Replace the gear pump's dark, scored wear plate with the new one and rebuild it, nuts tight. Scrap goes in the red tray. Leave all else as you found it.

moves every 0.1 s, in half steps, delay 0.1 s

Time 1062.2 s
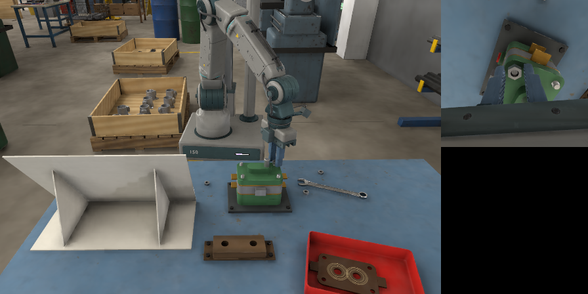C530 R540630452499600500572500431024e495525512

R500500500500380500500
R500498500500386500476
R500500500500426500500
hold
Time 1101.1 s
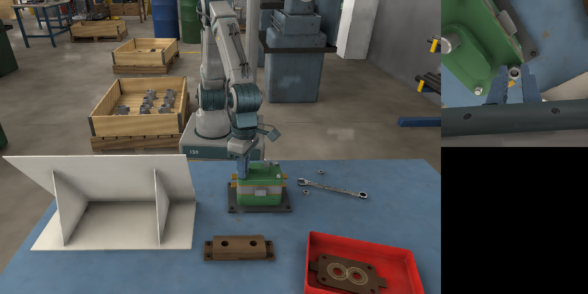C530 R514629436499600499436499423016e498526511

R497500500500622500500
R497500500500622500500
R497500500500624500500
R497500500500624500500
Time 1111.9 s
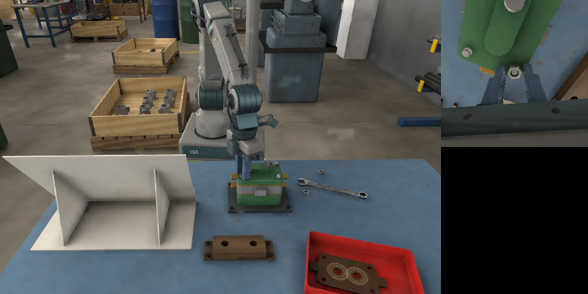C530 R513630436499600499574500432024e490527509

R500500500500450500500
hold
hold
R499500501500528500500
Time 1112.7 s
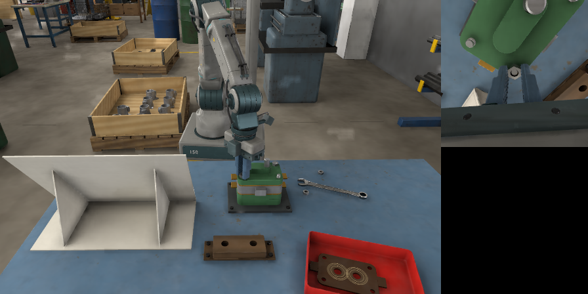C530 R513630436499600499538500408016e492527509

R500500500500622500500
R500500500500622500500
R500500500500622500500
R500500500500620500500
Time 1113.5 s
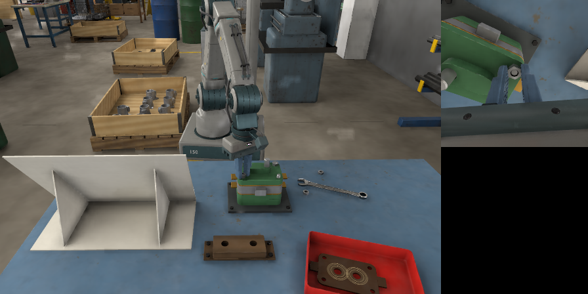C530 R513630436499600500402499479016e500526511

R499500499500620500500
R499500499500620500500
R499500499500622500500e527502506
R499500499500622500500
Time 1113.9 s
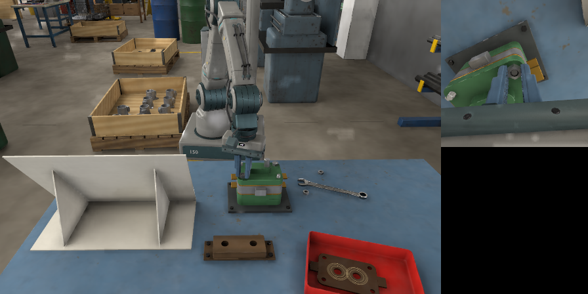C530 R514630437499600500415499552016e505527512

R499500499499622501500
R499500499499620501500
R497500500499620501500
R497500500499622499500
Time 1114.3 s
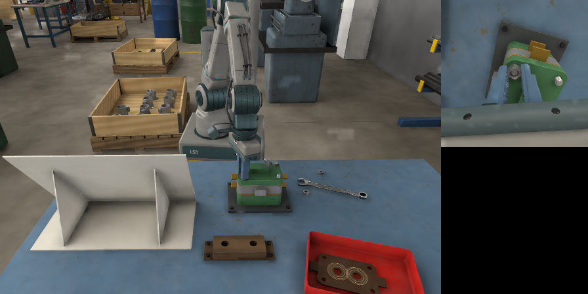C530 R514630436499600500496500600016e510527513

R497500500499622499500
R497500500499622501500
R497500500499622501500
R497500500500594500500
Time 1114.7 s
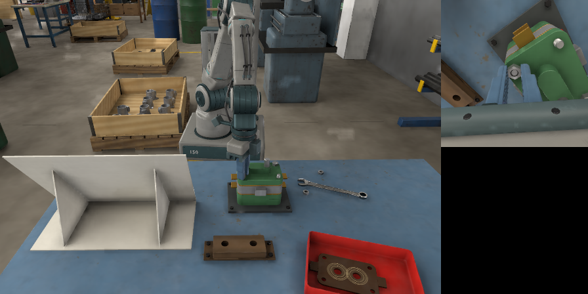C530 R514630436499600500566501575016e514528514

R497500500500548500500
hold
hold
hold
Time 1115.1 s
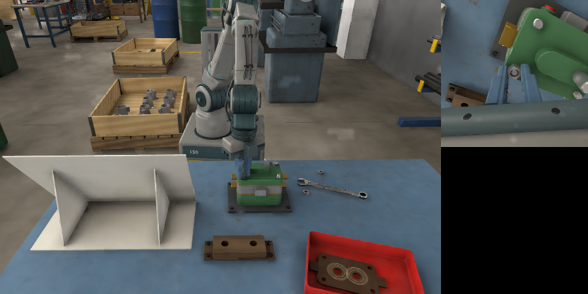C530 R514630436500600500587500549016e516528514

R497500500500498500510
R497500500500498500508
hold
hold
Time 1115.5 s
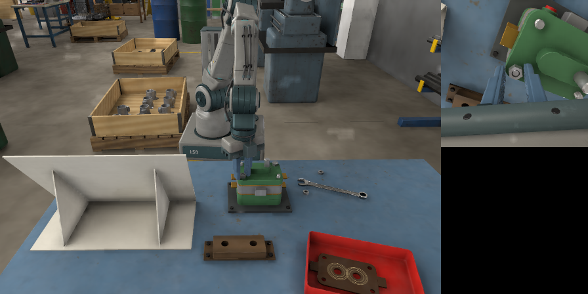C530 R513630436500600500587500550024e515528514

R501500499500474503500
R500500500500428503500
R500500500500392500500
R499500501501380499500
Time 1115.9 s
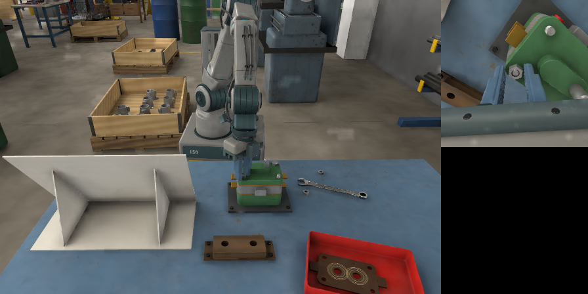C530 R513630436499600499557501582024e513528513

R500500500500380500500
R501500501500378500500
R500498500500378500500
R500500500501378501500
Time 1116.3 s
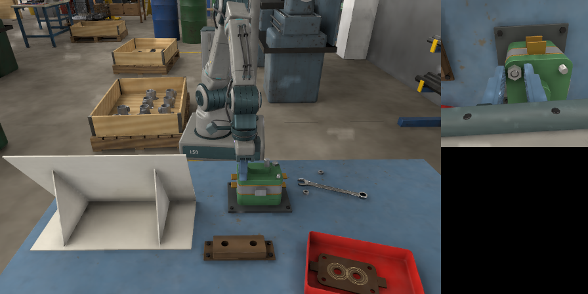C530 R513630436499600499474500596024e508527512

R500500500501380501500
R500500500500380500500
R497500500500380500500
R500500500500378500500
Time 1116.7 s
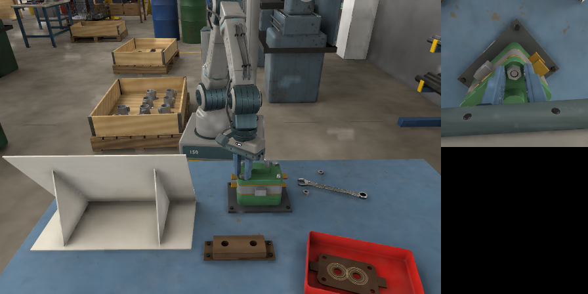C530 R513630436499600499405499532024e503527512

R501500501501378501500
R500500500501378501500
R500500500500380500500
R500500500501380499500
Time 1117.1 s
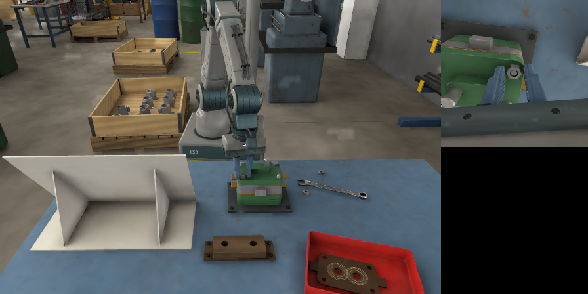C530 R513630436499600499409499458024e499526511

R499500501500380500500
R500500500500378500500e489500498
R500500500500378500500
R500500500500378500500
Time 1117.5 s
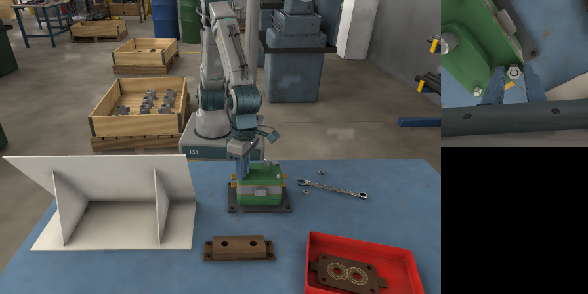C530 R513630436499600500485499401024e496527510

R500500500500380500500
R500500500500380500500
R500500500500378500500
R500500500500378500500
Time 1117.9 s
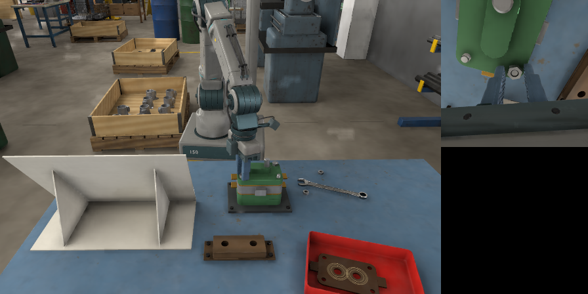C530 R513630436499600500558500418024e491527509

R499500501500406500476
R500498500500452500500
hold
hold
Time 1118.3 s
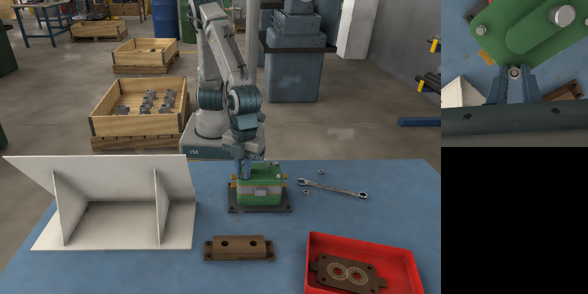C530 R513630436499600500587500450016e489527508

R499500501500526500500
R499500501500572500500
R499500501500608500500
R499500501500622500500
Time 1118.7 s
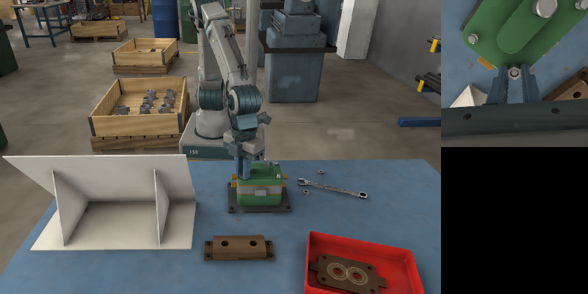C530 R513630436499600499557500418016e491527509

R499500501500622500500
R500500500500622500500
R500500500500620500500
R500500500500620500500
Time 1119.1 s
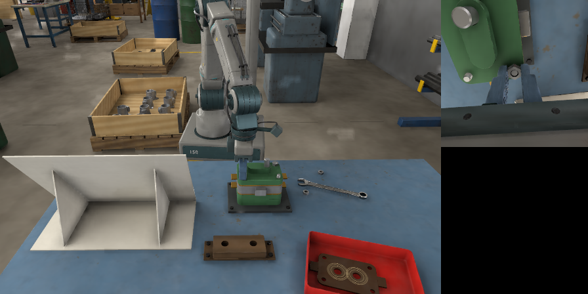C530 R513630436499600499474499404016e495527510

R500500500500622500500
R499500499500622500500
R499500499500622500500
R499500499500620500500
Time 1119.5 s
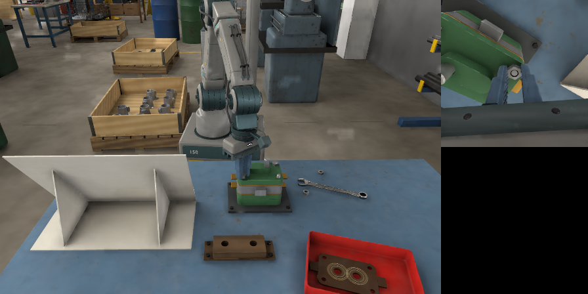C530 R513630436499600500409499458016e499527511

R499500499500620500500
R499500499500622500500
R499500499500622500500
R499500499500620500500
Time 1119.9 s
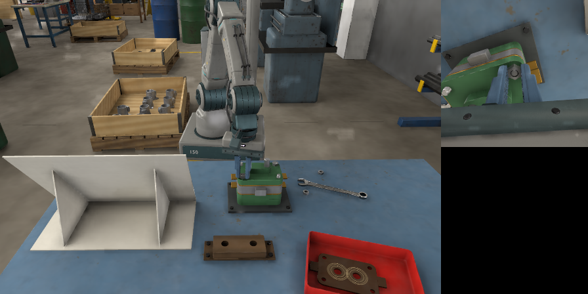C530 R514631437499600500415499552016e503527511

R499500499500620500500
R499500499499622501500
R499500499499622501500
R497500500500622500500e529504507
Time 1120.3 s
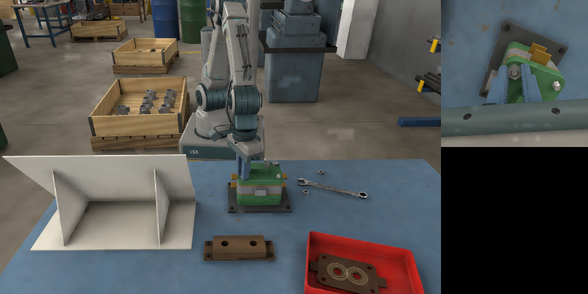C530 R514631436499600500475500597016e508527512

R497500500499620499500
R497500500499620501500
R497500500499622501500
R497500500500622500500
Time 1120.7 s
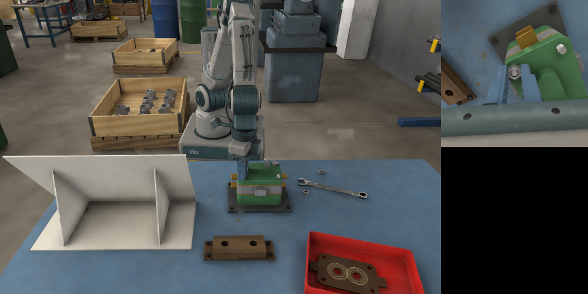C530 R514631436499600500558500582016e513528513

R497498500500596500500
R497498500500548500500
hold
hold
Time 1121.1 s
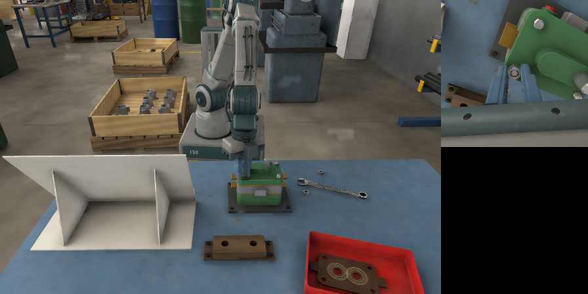C530 R514631436500600500587500550016e516529514

R497498500499500501510
R497498500499500501508
hold
hold
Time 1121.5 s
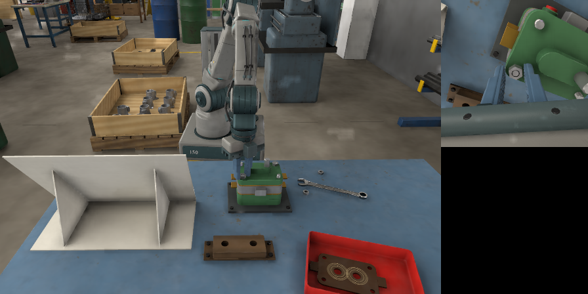C530 R513630436499600499587501549024e516529514

R500500500500490500500
R500500500500450500500
R500500500501408501500
R500500500501384501500
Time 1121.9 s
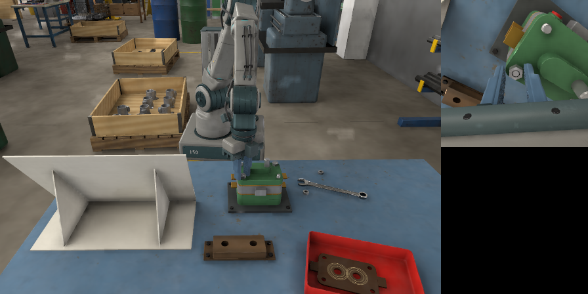C530 R513631436499600499566501575024e514528513

R500500500501380499500
R500500500501378499500
R500500500500378500500
R501500501500378500500
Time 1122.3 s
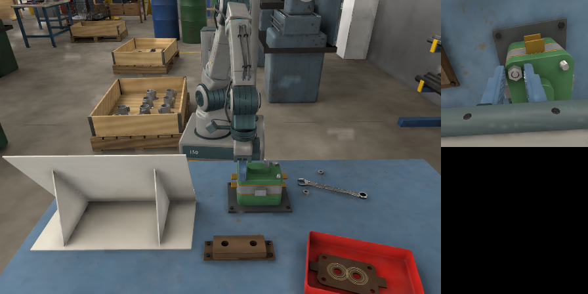C530 R513631436499600500484500599024e508527512

R500500500500380500500
R500500500500380500500
R500500500500380500500
R499500501501378501500
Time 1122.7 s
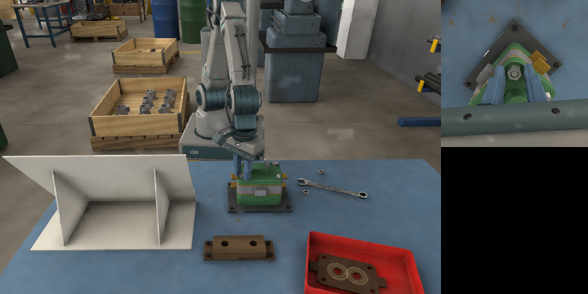C530 R513631436499600500409500542024e504527512

R500500500501378501500
R500500500500378500500
R500500500500380500500
R499500501500380500500
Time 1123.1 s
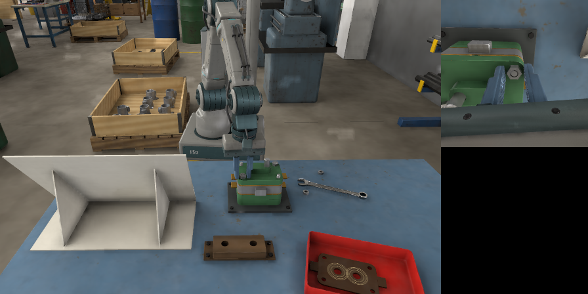C530 R513631436499600500409499458024e500527511

R500500500500380500500
R500500500500378500500
R500500500500378500500
R500500500500378500500
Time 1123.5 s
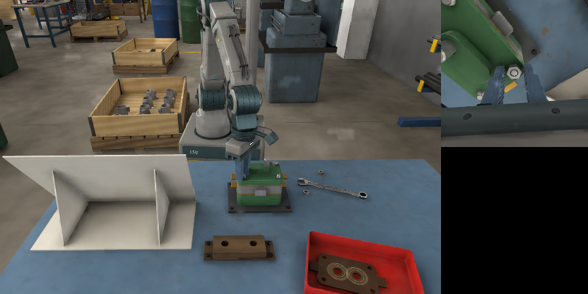C530 R513631436499600499474499403024e495527510

R500500500500380500500
R500500500500380500500e487500496
R500500500500378500500
R500500500500378500500
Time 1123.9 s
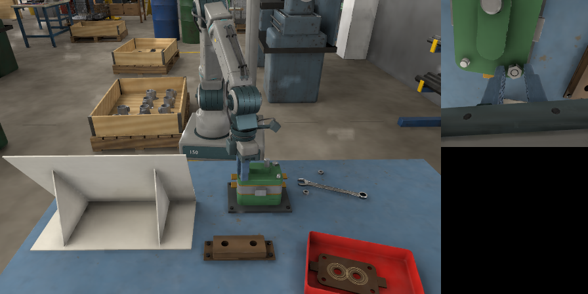C530 R513631436499600499548500412024e492527509

R499500501500388500476
R500498500500428500500
hold
R499498501500496500500
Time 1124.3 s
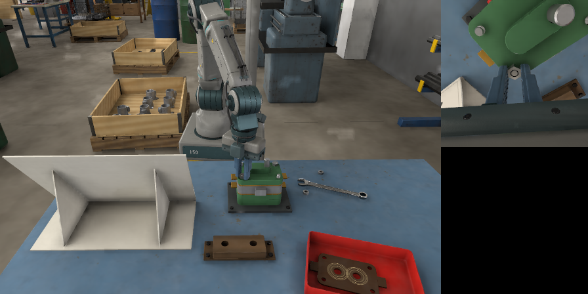C530 R513631436499600499586500450016e489527508

R499498501500508500500
R499500501500548500500
R499500501500592500500
R499500501500618500500
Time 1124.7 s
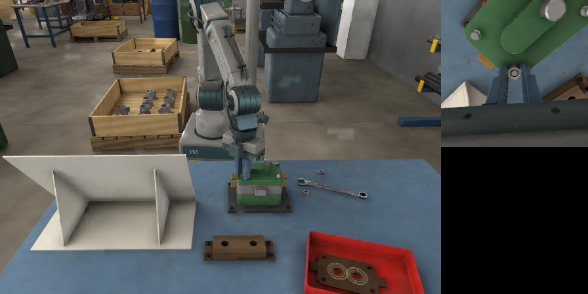C530 R513631436499600499566500425016e491527509

R499500501500622500500
R499500501500622500500
R500500500500622500500
R500500500500622500500
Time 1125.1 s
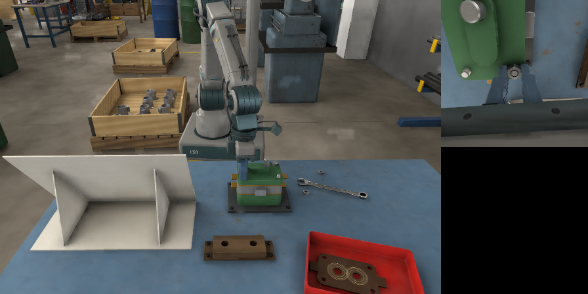C530 R513631436499600499484499401016e495527510

R500500500500620500500
R500500500500620500500
R499500499500622500500
R499500499500622500500
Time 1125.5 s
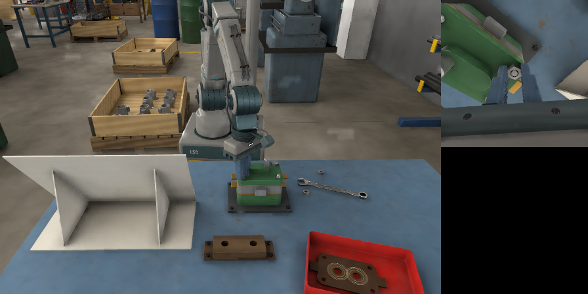C530 R513631436499600500414499449016e499527510

R499500499500620500500
R499500499500620500500
R499500499500622500500
R499500499500622500500
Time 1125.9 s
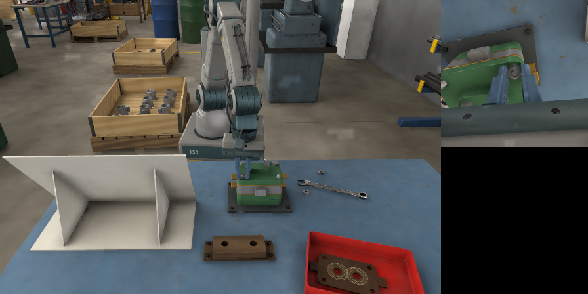C530 R514631437499600500405499532016e503527511

R499500499500622500500
R499500499499622501500
R499500499499620501500
R497500500500620500500
